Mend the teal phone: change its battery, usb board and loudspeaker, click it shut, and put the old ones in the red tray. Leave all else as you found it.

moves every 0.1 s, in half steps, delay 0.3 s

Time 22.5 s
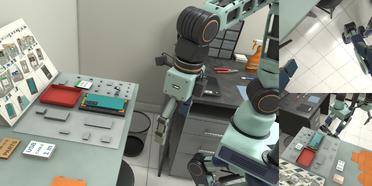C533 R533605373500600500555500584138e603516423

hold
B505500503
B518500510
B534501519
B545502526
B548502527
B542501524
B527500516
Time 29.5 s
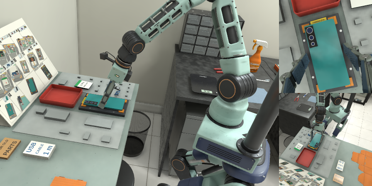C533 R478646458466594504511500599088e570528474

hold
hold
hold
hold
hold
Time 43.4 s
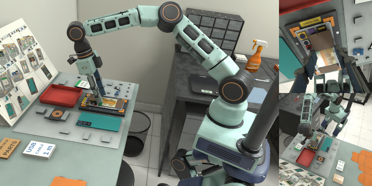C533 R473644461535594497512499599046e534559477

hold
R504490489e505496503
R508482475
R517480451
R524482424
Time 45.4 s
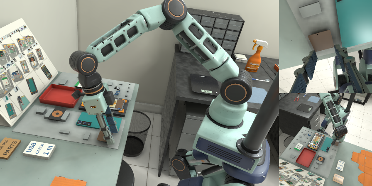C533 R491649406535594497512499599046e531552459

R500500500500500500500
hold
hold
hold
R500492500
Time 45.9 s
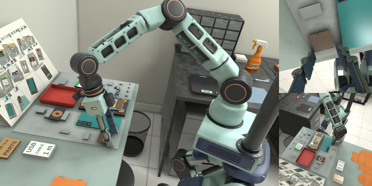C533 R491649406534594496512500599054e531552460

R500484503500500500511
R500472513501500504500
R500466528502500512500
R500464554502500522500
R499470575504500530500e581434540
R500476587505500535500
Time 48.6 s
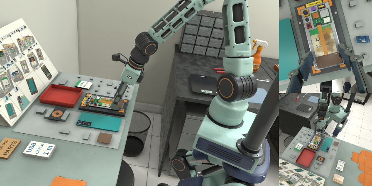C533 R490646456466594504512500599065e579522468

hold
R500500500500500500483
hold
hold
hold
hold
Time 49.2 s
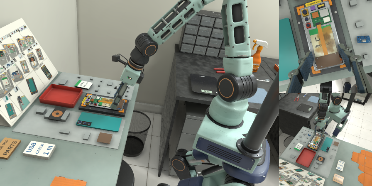C533 R490646456466594504511500599059e579522468

R500498500
R500496500
R500490500
R500484500
R498484501
R500484500
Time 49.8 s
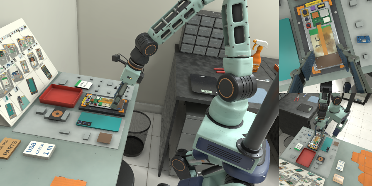C533 R490646456466594504512500599058e579522468

R500490500
hold
hold
hold
R495490491
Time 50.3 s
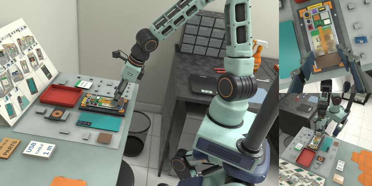C533 R490642456466594504512500599058e581521467

R490482477
R478480456
R466484435e469504486
R460488417e454510488
R456494412e446514484
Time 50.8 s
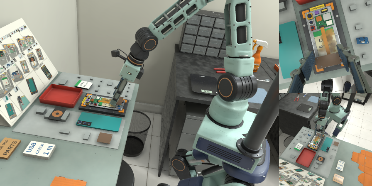C533 R489639453466594504512500599058e580521465

R455500411e438516480
R455506408e433520480
R456512410e433526477
R456518412e432530472
R459524420e435532470
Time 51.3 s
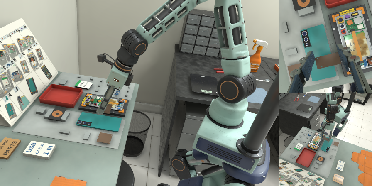C533 R478638433467594504512500599058e568524461

R468530434e443530474
R478534456
R488532476
R495524491
R500516497
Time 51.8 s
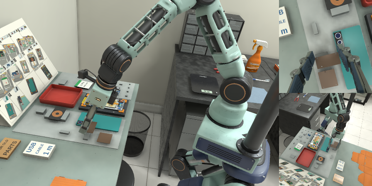C533 R467643411467594505512499599058e550532454

R500508500
R500504500500500500510
R500502500500500500507
hold
hold
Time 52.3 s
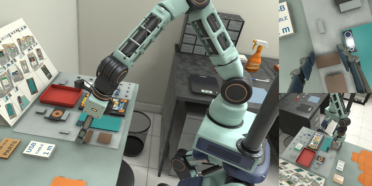C533 R465649407466594504511500599058e545535452

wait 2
R500492500
R500484503500500500460
R506472513500500500460
R513466526500500500460
R527466550
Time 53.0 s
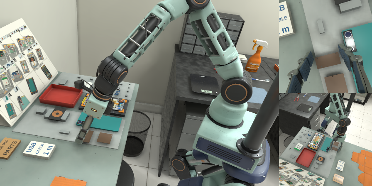C533 R465649407466594504511500599066e546535452

R536472571e562468533
R542480584e569470535
R547486591500500500460e571472531
R549492591500502500469
R548498592
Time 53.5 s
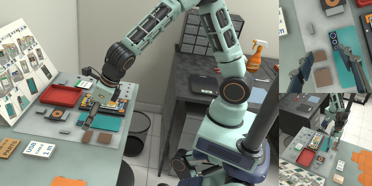C533 R471641417466594504511500599058e556528457

R545504589500500497500
R543508586
R537512575
R531516562e528500519
R521518539e512502516
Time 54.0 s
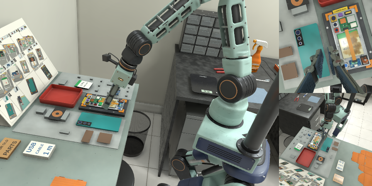C533 R484639442465594504512501599015e575522463

R511518520e499502508
Re495502504
R501504502
hold
hold
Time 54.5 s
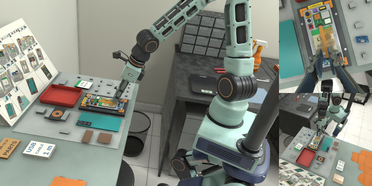C533 R491643456466594503512501599015e581521467

R500506500
R500512500
R500512500
R500510500
hold
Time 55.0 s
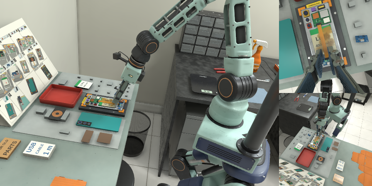C533 R491644456466594504512500599015e580522467

R500504500
R500502500501500502492
hold
hold
hold
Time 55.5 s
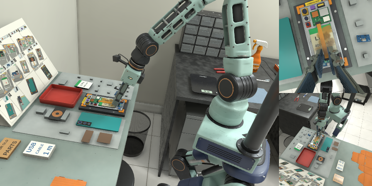C533 R491646456466594504512500599014e579522467

hold
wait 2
R500498500
R500494500
R500490500
R500488500
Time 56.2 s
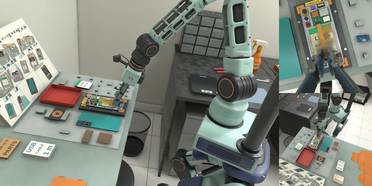C533 R491646456466594504512500599009e579522467

R498486501
R500484500
R500488500
hold
hold
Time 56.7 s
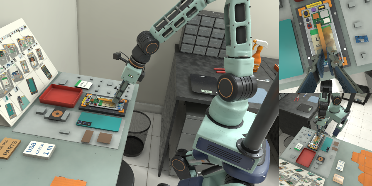C533 R491643456466594504512500599009e582521466

hold
R497494492
R493488482
R487486462
R482490442
R477500429
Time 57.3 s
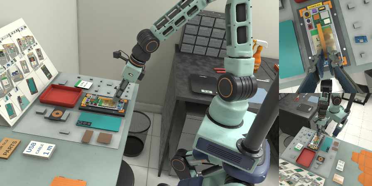C533 R491642456466594504512500599009e582521466

R473508424499500498500e451512490
R477518429e448516496
R481524444e453514492
R487528462e463512491
R492526481e473510496
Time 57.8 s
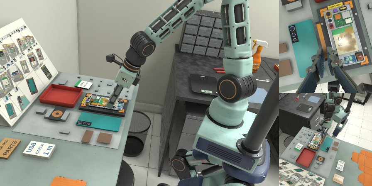C533 R485641438466594504512500599009e572522461

R498520494
R502516499
R500510500
R500504500500500500506
hold
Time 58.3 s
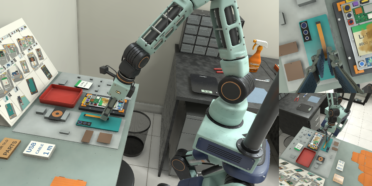C533 R482648431466594504512500599009e565525460

hold
hold
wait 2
R500494500
R500484503500498500540
R500474510500498500540
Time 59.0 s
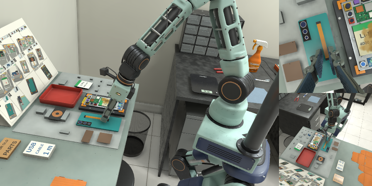C533 R482648431466594504512500599015e564525460

R500472523500500500540
R501474546500502500535
R501480566
R503488577500500500500
R503496577e523504535
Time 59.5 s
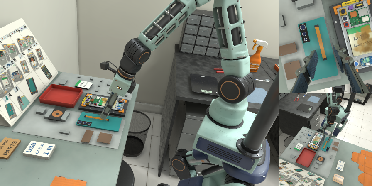C533 R482642436466594504512500599056e570523461

R502504567e515506534
R503510552e507506525
R502512534e501506514
R502512519e498506507
R501508507e497502502
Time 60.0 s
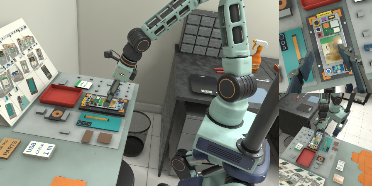C533 R483642455466594504512500599064e576524469

Re497500500
hold
hold
R500506500
R500514500
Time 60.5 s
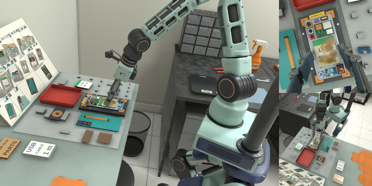C533 R483643457466594504512500599064e575524471

R500514500
R500510500
R500506500
hold
R499502498
R499502498500500500490
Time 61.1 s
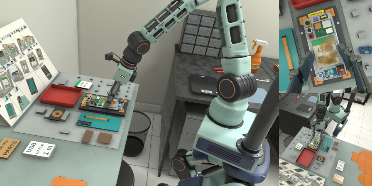C533 R484646457466594504512500599064e574525471

R499502498500500500490
R499502498500500500490
R499502498500500500490
hold
hold
hold
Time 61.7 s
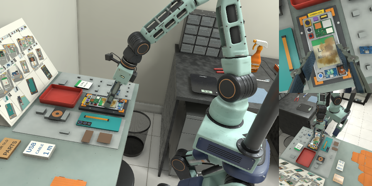C533 R484646457466594504512500599056e573525471

R500500500
R500494500
R500488500
R498484501
R498484501
R500486500
hold
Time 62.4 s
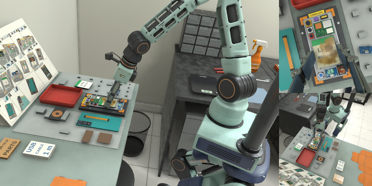C533 R484644457466594504512500599056e575524470

hold
hold
R488490502
R474482503
R447480507
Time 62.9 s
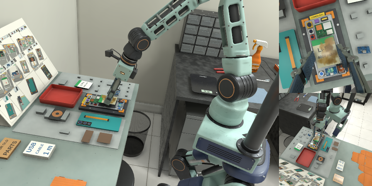C533 R483642457466594504512500599056e576524470

R422482511e451532529
R405488512e435544531
R399494514501502502500e427548525
R396500514e426552516
R394504515e423558510
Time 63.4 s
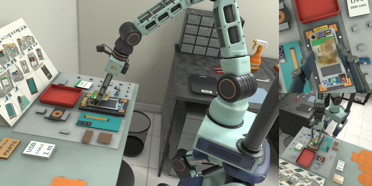C533 R470638459467594504512500599056e566531476

R394512515
R397516515501500504500
R405524512
R421530510
R445534508
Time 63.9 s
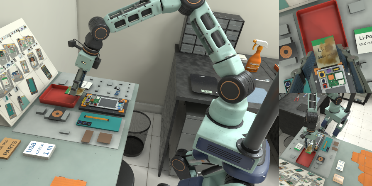C533 R445639463468595504512500599056e548544479

R468532505
R487524503
R497514500
R502506499
R500504500500502500510
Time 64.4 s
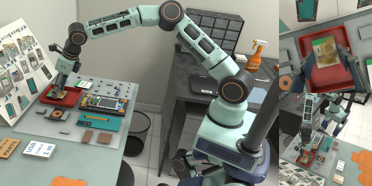C533 R426649465467594505512499599056e533559476

R500502500500502500507
R500502500
hold
hold
hold
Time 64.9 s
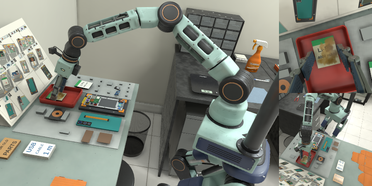C533 R426650465466594505513499599063e533559476

R500486500
R501472502e507494505
R512464511
R524466527
R544472549500504500500
R560480565499506498500
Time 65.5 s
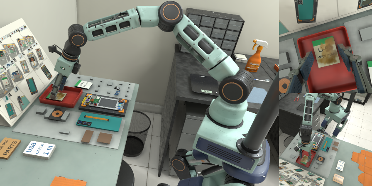C533 R426647465466594505513499599063e534559476

R568490576499506498500
R569500578500506500500e562472540
R561512567500506500500e554482536
R550518553499504498500
R532522533
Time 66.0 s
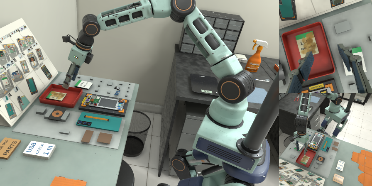C533 R441641481466594506517500598063e550548486

R518520519
R505512506502502499500
R501504502
hold
hold
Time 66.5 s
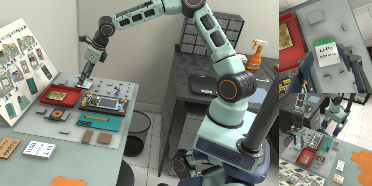C533 R451645491466594507520500598063e556547490

R500506500
R500512500
R500514500
R500512500
hold
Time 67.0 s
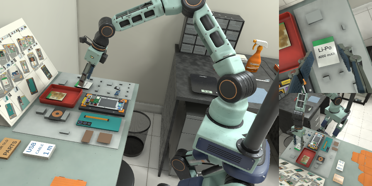C533 R451646492467594508521499598063e555547490

R500504500
R500502500500500500489
hold
hold
hold
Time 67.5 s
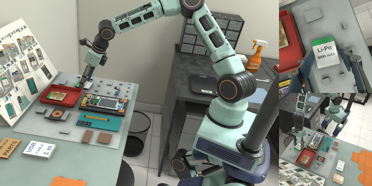C533 R451649492467594508521499598063e555548490

hold
R500496500500500500493
R500492500
R500490500500500500504
R500488500
